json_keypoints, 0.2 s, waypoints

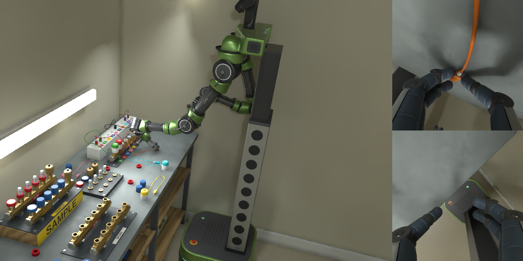R 302 -138 143, 1 0 -100, -64 -77 0, 49, tips 0 -34 145, 12 33 146, -12 32 147. L 492 17 19, -58 -32 -74, 69 -69 -24, 12, tips 0 14 145, 12 -15 147, -12 -15 146. Base. Camera -162 2007 1119, 18 -89 -41, -96 -24 10
{"right": {"points": [301.0, -138.0, 262.7, 323.8, -111.3, 142.8, 279.4, -164.6, 142.6], "thumb": [0.0, -33.9, 145.4], "index": [11.5, 32.7, 146.4], "middle": [-11.5, 32.4, 146.8]}, "left": {"points": [561.9, 55.3, 108.6, 502.6, 5.8, 15.4, 480.8, 27.6, 23.1], "thumb": [0.0, 14.3, 145.0], "index": [11.5, -14.8, 146.7], "middle": [-11.5, -14.5, 146.3]}, "base": [0.0, 0.0, 0.000]}

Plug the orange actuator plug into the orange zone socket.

{"right": {"points": [300.7, -137.3, 263.4, 323.7, -110.5, 143.5, 279.1, -164.0, 143.2], "thumb": [0.0, -34.1, 145.4], "index": [11.5, 33.0, 146.4], "middle": [-11.5, 32.7, 146.9]}, "left": {"points": [559.4, 55.3, 107.6, 497.3, 10.2, 14.7, 482.9, 24.4, 19.9], "thumb": [0.0, 10.2, 145.1], "index": [11.5, -10.3, 147.0], "middle": [-11.5, -8.4, 146.9]}, "base": [0.3, -0.3, 0.000]}
